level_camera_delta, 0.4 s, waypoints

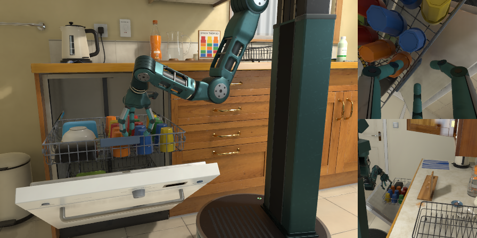R -161 222 939, -12 99 11, 37 15 -92, 66, tips 0 -43 152, 35 20 153, -35 20 153. Base. Camera 890, 0 19 98, 100 1 0

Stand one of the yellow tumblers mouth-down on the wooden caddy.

R460458572507493501504t500498500i502502500m497502500 B500500500
